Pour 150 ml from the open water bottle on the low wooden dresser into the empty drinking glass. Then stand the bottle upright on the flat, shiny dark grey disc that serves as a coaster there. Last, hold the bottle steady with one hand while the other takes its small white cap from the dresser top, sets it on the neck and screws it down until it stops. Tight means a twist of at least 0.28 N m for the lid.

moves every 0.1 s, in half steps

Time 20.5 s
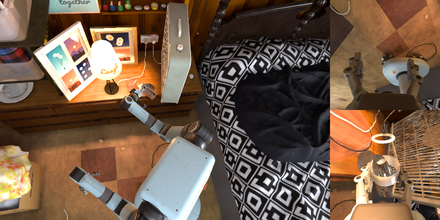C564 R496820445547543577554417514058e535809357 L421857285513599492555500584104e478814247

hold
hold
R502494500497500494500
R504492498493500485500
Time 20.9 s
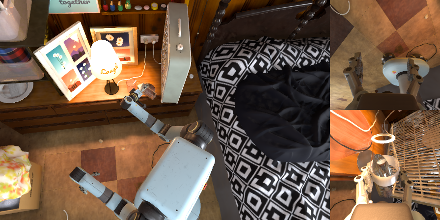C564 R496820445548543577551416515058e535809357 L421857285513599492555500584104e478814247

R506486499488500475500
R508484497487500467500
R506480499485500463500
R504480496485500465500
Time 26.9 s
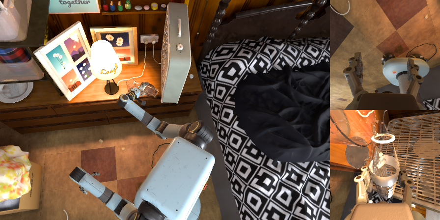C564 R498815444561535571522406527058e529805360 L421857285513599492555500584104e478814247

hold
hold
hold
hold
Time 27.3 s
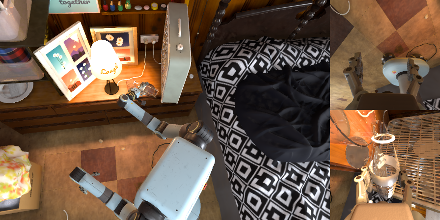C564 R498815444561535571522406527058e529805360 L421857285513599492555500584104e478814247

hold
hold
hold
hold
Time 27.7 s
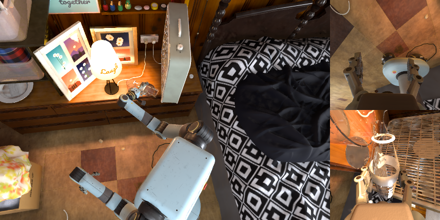C564 R498815444561535571522406527058e529805360 L421857285513599492555500584104e478814247

hold
hold
hold
hold
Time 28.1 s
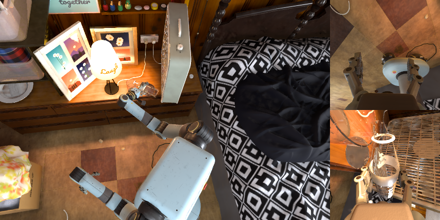C564 R498815444561535571522406527058e529805360 L421857285513599492555500584104e478814247

hold
hold
hold
hold
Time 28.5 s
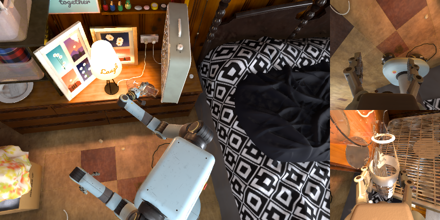C564 R498815444561535571522406527058e529805360 L421857285513599492555500584104e478814247

hold
hold
hold
hold
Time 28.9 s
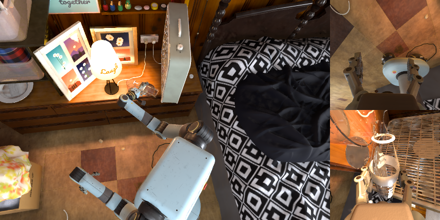C564 R498815444561535571522406527058e529805360 L421857285513599492555500584104e478814247

hold
R500494500497500494500
R500490500493500487500
R500490500493500485500
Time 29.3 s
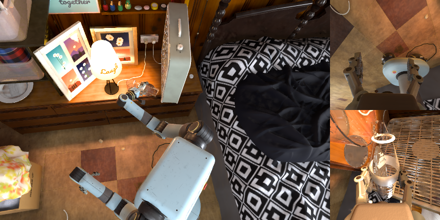C564 R498814444562534570517406530058e528804360 L421857285513599492555500584104e478814247

R502492498495500490500
R502490498497500492500
R500490500499500494500
R498494500499500494500
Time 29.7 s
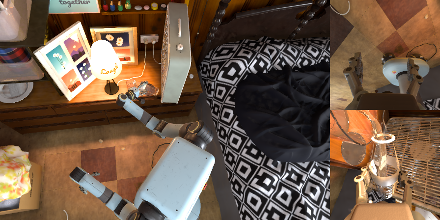C564 R498813444564532570512406532058e527804361 L421857285513599492555500584104e478814247

R500496500
hold
hold
hold
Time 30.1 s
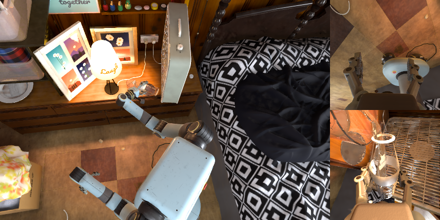C564 R498812444565531570511406532058e527803361 L421857285513599492555500584104e478814247

hold
R500502498502500504500
R500506498503500510500
R500510498507500515500
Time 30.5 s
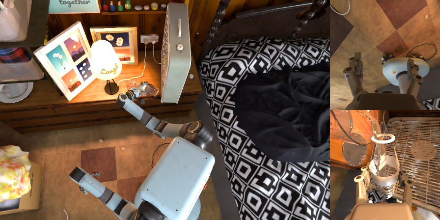C564 R498813444563533570515406531058e528804360 L421857285513599492555500584104e478814247

R502510500507500517500
R502510500507500515500
R500508500507500515500
R496510500510500523500
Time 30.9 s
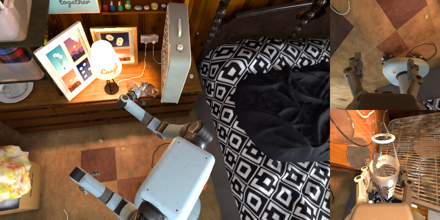C564 R498816444559536572525407526058e530805360 L421857285513599492555500584104e478814247

R496512502513500531500
R496516502515500535500
R494512503517500536500
R492504503517500536500
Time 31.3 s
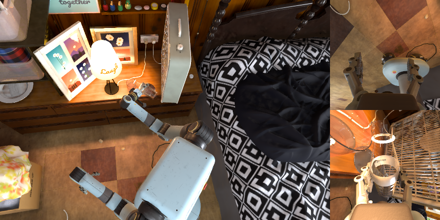C564 R497819445550542576548414516058e533808358 L421857285513599492555500584104e478814247

R494496501515500535500
R496486502515500537500
R498482502517500538500
R498480502517500536500
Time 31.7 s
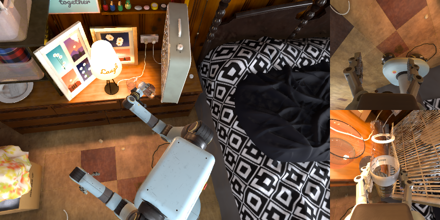C564 R496816445538545581569428507058e538810357 L421857285513599492555500584104e478814247

R498484500517500536500
R500488500517500536500
R502494498517500536500
R502496498515498535500
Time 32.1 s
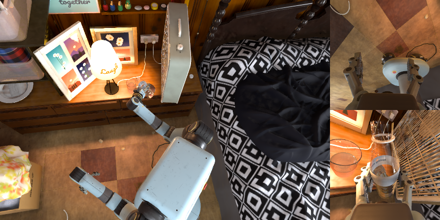C564 R496814445527543586585448500058e543813355 L421857285514599492555500584104e478814247

R504496500515498535500
R508498505515500537500
R509500513517500538500
R514502527517498536500
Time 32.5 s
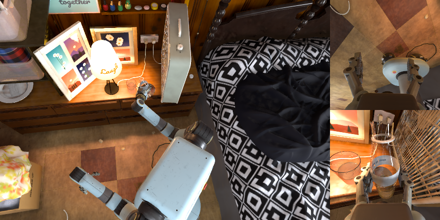C564 R497814447515539591596472496058e551815354 L421857285514599492555500584104e478814247

R520504542515494535500
R522506550513494533500
R522510548511494529500
R517518538508496521500
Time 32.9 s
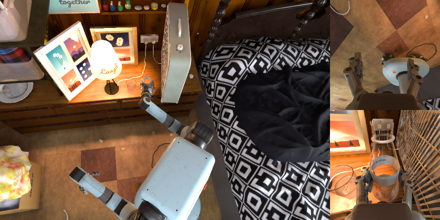C564 R501816457503532595600494499058e564814361 L421857285514599492555500584104e478814247

R512524527505498512500
R507526515503498506500
R503522506502498504500
R502516500
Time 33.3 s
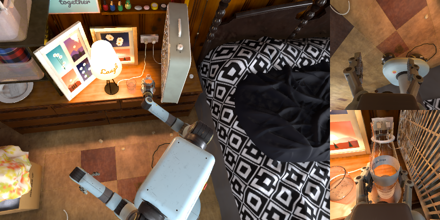C564 R502821459500530595600500500058e568814362 L421857285513599492555500584104e478814247

R502512500
hold
hold
hold
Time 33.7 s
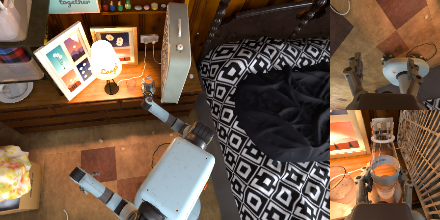C564 R502821459500530595600500500058e568814362 L421857285513599492555499584104e478814247

hold
R502510502498500500513
R502506502
R500498502
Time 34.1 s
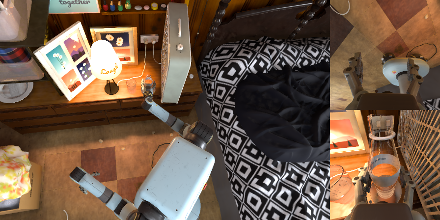C564 R502822460500531595600500500072e569814362 L421857285513599492555500584104e478814247

R500490498
R500494498
hold
hold
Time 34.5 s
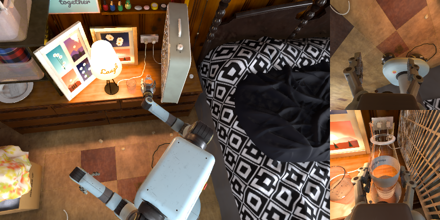C564 R502821459500531595600500500072e568814363 L421857285513599492555500584104e478814247

hold
hold
R500500500500502500486
hold
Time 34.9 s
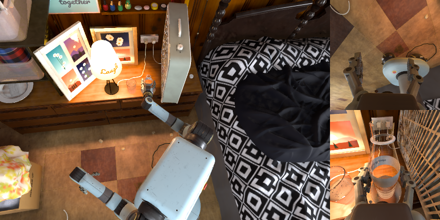C564 R502821459501531595600500499065e568814362 L421857285513599492555500584104e478814247

hold
hold
R500498500500498500497
hold
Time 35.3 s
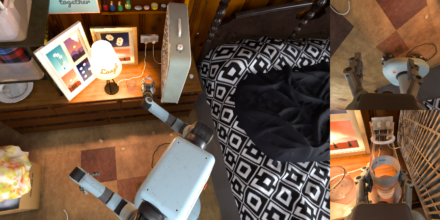C564 R502821460500531595600500500058e568814362 L421857285513599492555500584104e478814247

R502498500500500500496
R502498498500500500509
R500498498502500500490
hold
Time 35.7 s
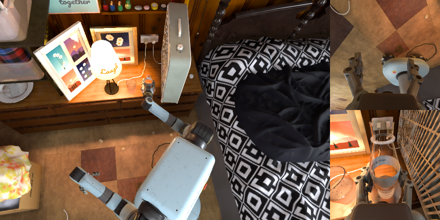C564 R502821459500530595600500500057e568814362 L421857285513599492555500584104e478814247

R500496500
R500492498
R501484494500500500504
R499474488
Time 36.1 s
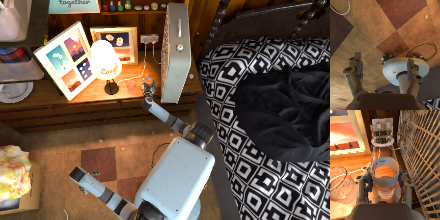C564 R502819459500530595600500500060e568814362 L421857285513599492555500584104e478814247

R496468478500494500500
R491468465500484500497
R484472450500474500500 L500498502502502500500
R473476441500466500500 L497498508504504502500
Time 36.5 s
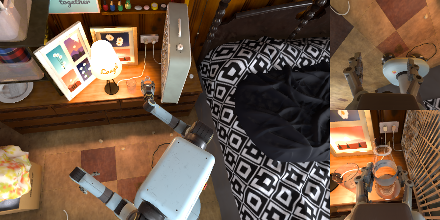C564 R500813451488531595599500512058e573815360 L421857286513599492555499583104e478814247

R462482436500462500500 L492498519510508505500
R451488437500460500500 L489496533517512508500
R443494439500460500500 L484494543523518510500
R435500440500460500500 L483494551527520512500
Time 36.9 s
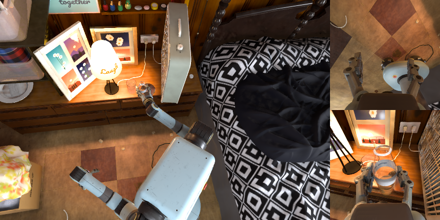C564 R490811438464531588592499538058e578816354 L418856292508600503563493577104e478814248

R429504441500458500500 L481494555529522513500
R425508443500458500500 L481494555531522513500
R421510443498458500500 L481494555531524515500
R417512442498458500500 L483494555531524515500
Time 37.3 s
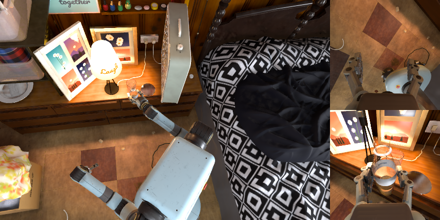C564 R475813427441532574578499562058e576818348 L414855304501597523576485563104e478814248

R415514442500458502500 L483492557531522515500
R413518442500458502500 L481492557531522515500
R411520442500458500500 L483492557529522515500
R409518440500458500500 L483492555529522515500
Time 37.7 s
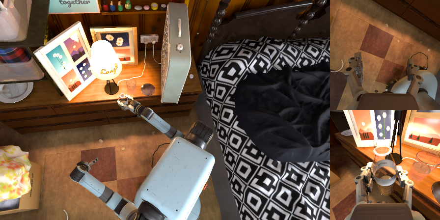C564 R457817416423532556558499581059e568819344 L411854315496591542586481547104e478814248

R409520438500458500500 L483490555531522515500
R409522438500458502500 L483490555531522515500
R409524438500458500500 L485490557531522517500
R411524438498458500500 L485488557531520517500
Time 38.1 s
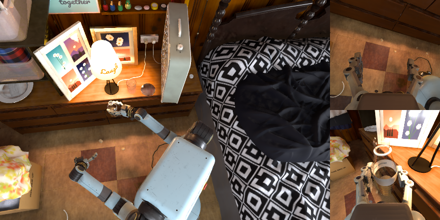C564 R439822403411532532534499594058e558818342 L407852327495579561594483529104e476814248

R411522438498458502500 L485488555531520517500
R413524438498458502500 L487488555531522517500
R415524438498458504500 L489488557531522517500
R417522438497460506500 L487486557531520517500
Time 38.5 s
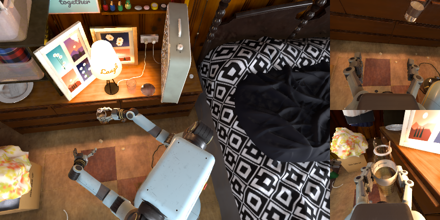C564 R422827391405530506506500600058e545815344 L405849338497565576599490512104e473812250

R419520438493460507500 L487486557528520519500
R419518437491462509500 L487486557528518519500
R425516439489464511500 L489486555528518519500
R435514444487468511500 L492486549526514518500
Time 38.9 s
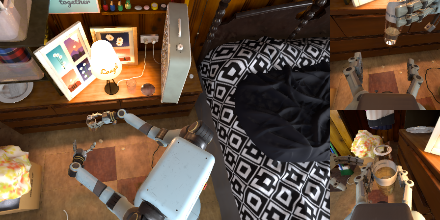C564 R406832379405523480481506598058e530809349 L402847350501548587600502498104e467808255

R450508455487476509500 L492486539523512516500
R467502469490484505500 L495490528515508509500
R482500482494492503500 L497494516508504505500
hold
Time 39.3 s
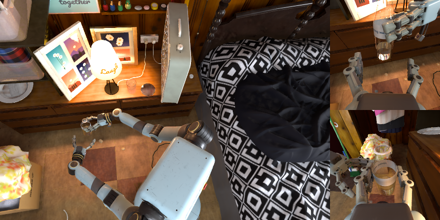C564 R400833373407518469471511595058e521802353 L401846355502540592599508494104e464805258

hold
L502500498
hold
R500500498
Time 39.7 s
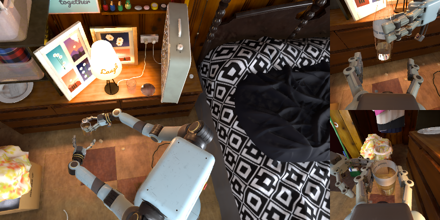C564 R400833373407518469471511595058e521802353 L401846355502540591599508494104e464806258

R502510498e500512500 L502512500e498510500
R502530498498500500500e500532500 L502530500e500530500
R502550500e500550500 L502550498e500548500
R500558500e498556502 L502558498e498554500
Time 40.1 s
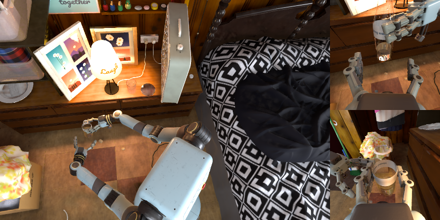C564 R400840373407518469471512595058e521807353 L402853355502541591599508494104e464811258

R500550500500500500500e500554500 L502552500500502500500e498552500
R500546500e500556498 L500546500e498552500
R500538500e502558496 L498538500e500554500
R500532500e502558496 L498534500e504556498
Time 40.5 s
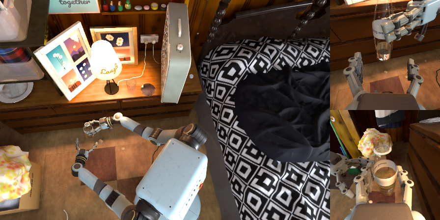C564 R400850373407519469471512595058e521819353 L402863355503541591599508493104e464821258

R500520500502500502500e505558494 L498520502e506556499
R500504500 L500504502502500500500
hold
hold
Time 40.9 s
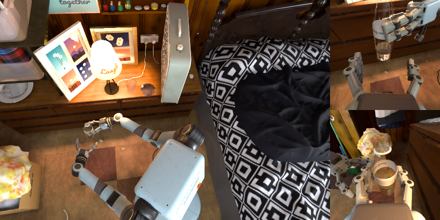C564 R400851373407518469471511595058e522826352 L401864355503540592599509493104e464829258

hold
hold
E529529
hold
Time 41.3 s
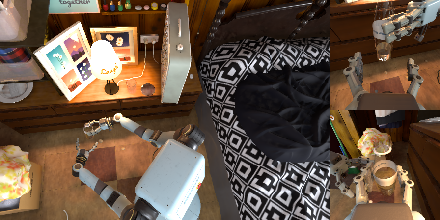C564 R400851373407518469471511595058e522826352 L401864355503540592599508493104e464828258

hold
hold
hold
hold
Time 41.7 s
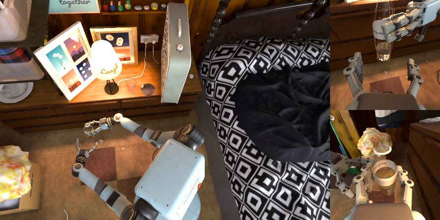C564 R400852373407518469471511595058e522826352 L401864355503540592599508493104e464828258

R500496500 L500500502500500502486
R502492500 L500500510
R504486501 L503502525
R506478501 L505506548
